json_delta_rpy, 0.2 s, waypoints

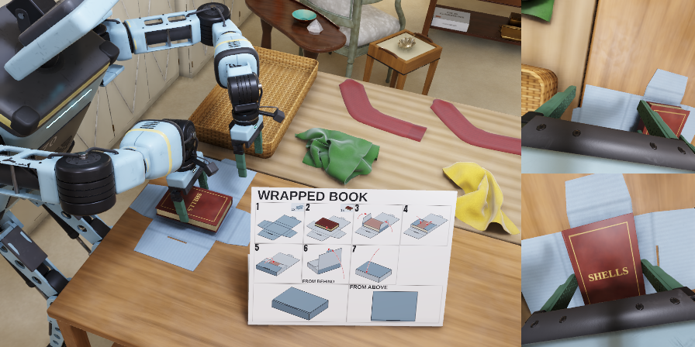R 458 43 43, 17 1 -99, 2 -100 -1, 110. L 546 209 79, 17 -9 -98, 0 -100 9, 110. Base. Camera 905 -794 991, -23 71 -67, 94 35 4

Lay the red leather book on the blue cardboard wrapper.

{"right": {"position": {"x": 0.7, "y": 0.1, "z": -3.5}, "rotation": {"roll": 0.0, "pitch": 0.0, "yaw": -0.7}, "grip": 0.91}, "left": {"position": {"x": -0.3, "y": -0.2, "z": 0.0}}, "base": {"forward": 0.0, "left": -0.2, "turn_left": 0.0}}
